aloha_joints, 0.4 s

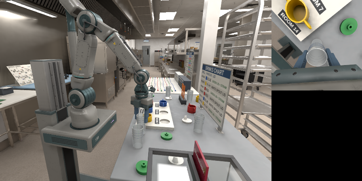R joints 3 8 6 134 -1 39 -60, 394 17 88, -1 0 -100, 90 -45 -1, 52. Torso joints 499. Base. Camera 537 -639 422, -25 93 -26, 97 25 0
[0.053, 0.133, 0.108, 2.335, -0.021, 0.681, -1.039, 0.47, 0.499, 0.000, 0.000, 0.000]

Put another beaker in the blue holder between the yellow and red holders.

[0.012, 0.008, 0.143, 2.234, 0.000, 0.905, -0.978, 0.44, 0.499, 0.000, 0.000, 0.000]
